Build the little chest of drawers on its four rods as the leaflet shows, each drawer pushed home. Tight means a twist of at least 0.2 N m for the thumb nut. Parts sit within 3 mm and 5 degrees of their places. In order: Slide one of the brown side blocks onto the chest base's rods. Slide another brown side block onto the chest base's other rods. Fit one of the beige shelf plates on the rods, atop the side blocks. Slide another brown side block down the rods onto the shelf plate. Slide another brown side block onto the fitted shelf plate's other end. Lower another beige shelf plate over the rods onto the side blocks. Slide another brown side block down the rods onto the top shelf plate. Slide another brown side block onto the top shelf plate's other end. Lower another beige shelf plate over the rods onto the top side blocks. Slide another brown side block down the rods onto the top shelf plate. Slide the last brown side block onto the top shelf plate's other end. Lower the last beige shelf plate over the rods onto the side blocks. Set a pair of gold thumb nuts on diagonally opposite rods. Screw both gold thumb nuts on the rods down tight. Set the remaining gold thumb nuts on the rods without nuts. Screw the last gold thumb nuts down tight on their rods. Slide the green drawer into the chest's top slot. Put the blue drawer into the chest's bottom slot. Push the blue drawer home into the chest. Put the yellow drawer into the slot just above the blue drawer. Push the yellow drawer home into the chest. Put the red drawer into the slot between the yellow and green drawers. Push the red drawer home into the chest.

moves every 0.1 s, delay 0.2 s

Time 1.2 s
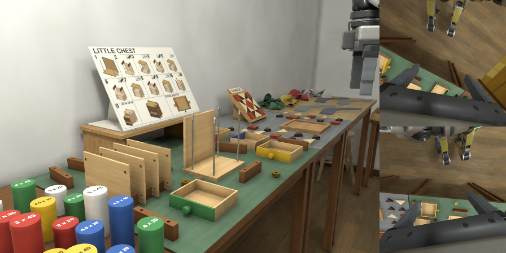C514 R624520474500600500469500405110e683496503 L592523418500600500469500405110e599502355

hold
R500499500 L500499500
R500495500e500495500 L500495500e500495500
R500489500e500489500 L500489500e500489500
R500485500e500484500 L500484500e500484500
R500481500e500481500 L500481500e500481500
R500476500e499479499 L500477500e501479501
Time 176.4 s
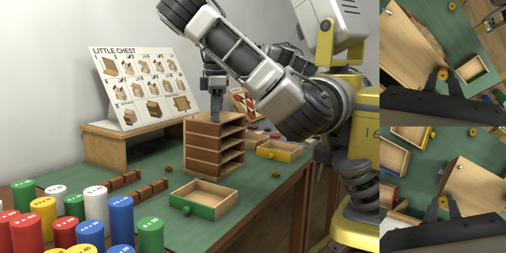C514 R525550517500600499500499400023e589508549 L518551474500600500501500400025e497482407

R500501500500554499500 L500500500500555500500e489515501
R500501500500556499500 L500500500500556500500
R500501500500557500500e502490497 L500500500500556500500
R500501500500556499500 L500500500500556500500
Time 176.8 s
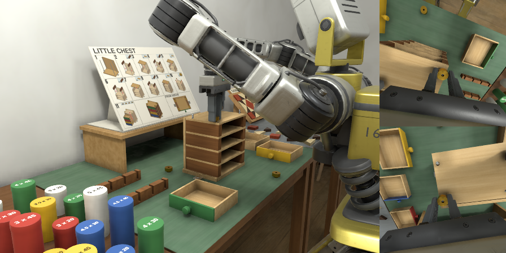C514 R525550516500600500431500427023e589504548 L518551474500600500432500427025e492488407

R500501500500556499500 L500500500500556500500e493513503
R500501500500556499500 L500500500500556500500
R500501500500556499500e502489495 L500500500500557500500
R500501500500556499500 L500500500500557500500e494512503
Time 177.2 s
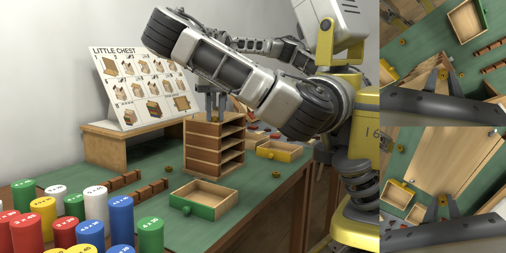C514 R525551516500600499400500504023e590500547 L518551474500600501400500504025e488495408

R500501500500557499500 L500500500500556500500
R500501500500557499500 L500500500500556500500
R501501500500556499500 L500500500500556500500e496511503
R501501500500556499500 L500500500500556500500
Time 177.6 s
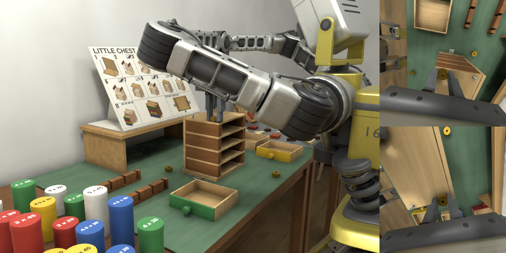C514 R525551516500600500447500585023e592495545 L518551474500600500446500584025e486501410

R501501500500556499500e502487492 L500500500500556500500
R501501500499556499500 L500500500500556500500
R501501500499556499500 L500500500500556500500e497510503
R501501500500556499500 L500500500500557500500
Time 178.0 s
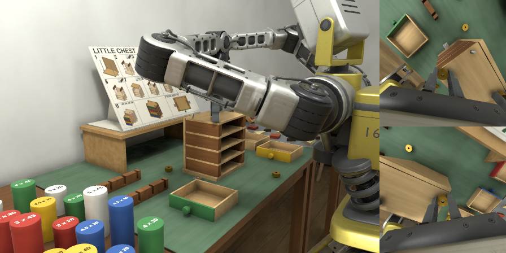C514 R525551517500600499529501596023e593490542 L518551474500600500528500596025e484506411

R500501500500556499500 L500500500500557500500e498509503
R500501500500553499500 L500500500500552500500
R500501500500533500500e501490492 L500500500500532500500
R500501499500511500500 L500500500500511500500
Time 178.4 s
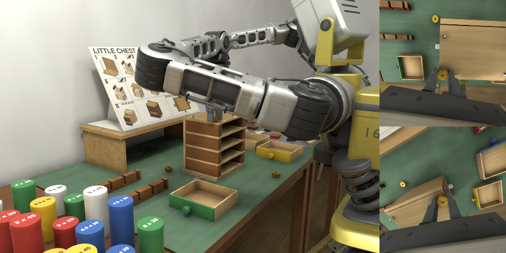C514 R525551517500600499585501552023e593485538 L518551474500600500585500553025e483511413

hold
hold
R500501499500523499500 L500500500500524500500
R500501499500543499500 L500501500500544500500
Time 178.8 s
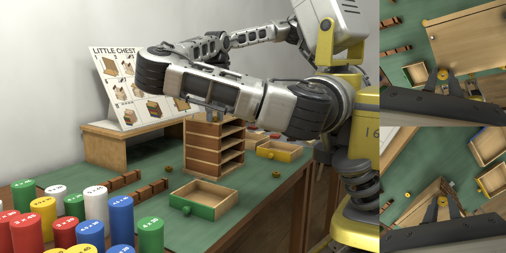C514 R525551517500600499590501543023e593483537 L518551474500600500590500544025e483511413

R500501499500531500500 L500500500500532500500e499504501
R500501499500507500512 L500500500500507500510
R500501499500478500500 L500500500500478500500
R500501499500455500500 L500500500501455500500
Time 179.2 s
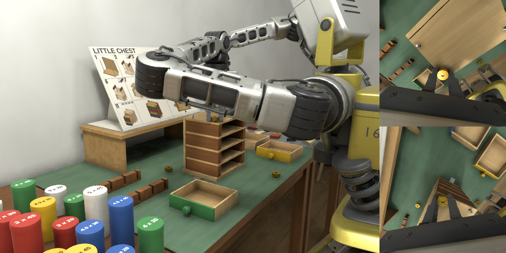C514 R525551517500600500600500504025e594481535 L518551474500600500600500505035e483513414

R500500501500445500500 L500500500500445500500e502488495
R500499501500443500500 L500500500500444500500
R500499500500444500500e499511508 L500500500500444500500
R500500500500444501500 L500500500500444500500
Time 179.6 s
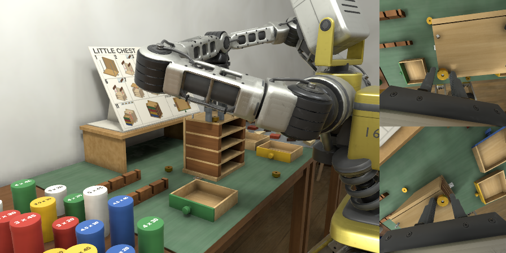C514 R525551516500600499569500572035e593487540 L518551474500600500569500572035e483509412

R500500500500444501500 L500500500500443500500e503488496
R500500500500444500500 L500500500500443500500
R500500500500444500500 L500500499500444500500
R500500500500444500500e498510505 L500500500500444500500e504487496
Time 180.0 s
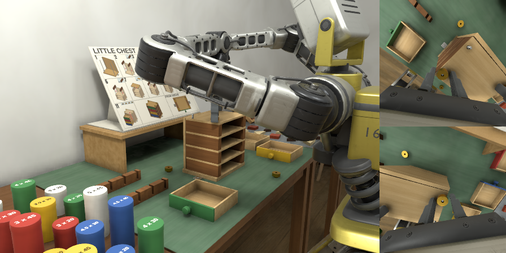C514 R525551516500600500491500600035e592492543 L518551474500600500490500600035e485504411

R500500500500444500500 L500500500500444500500
R500500500500444500500 L500500500500444500500
R500501500500444500500 L500500500500444499500e506486496
R500501500500444500500 L500500500500444500500
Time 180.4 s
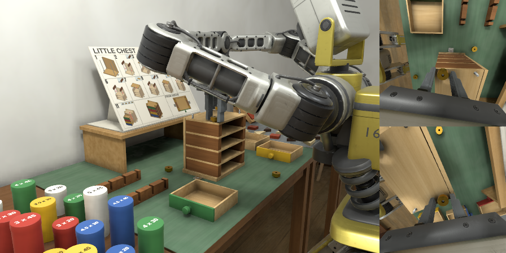C514 R525551516500600500419500559035e591497546 L518551474500600500419500558035e486499409

R500500500500443500500e499508503 L500499500500444500500
R500500500500443500500 L500500500500444500500
R500500500499444500500 L500500500500444500500e508485497
R500500500499444500500 L500500500500444500500
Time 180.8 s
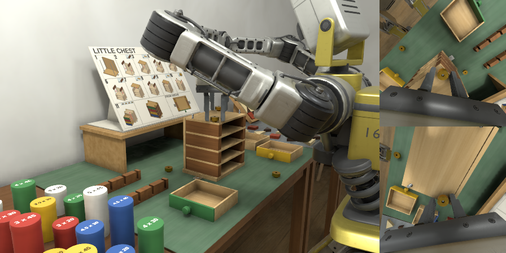C514 R525551516500600500403500477035e590501547 L518551474500600500403500477035e489493408

R500500500500444501500 L500500500500444500500
R500500500500444501500e499506502 L500500500500444500500e510484497
R500500500500444500500 L500500500501444500500
R500500500500448500500 L500499500501448500500
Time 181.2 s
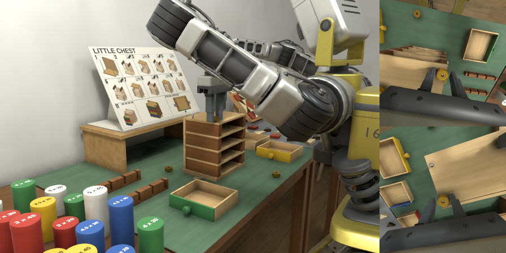C514 R525551517500600499454499411035e589505549 L518551474500600500454500411035e494487407

R499500500500468500500 L500500500500467500500
R500500500500489500465 L500500500500488500465
L500500500
hold
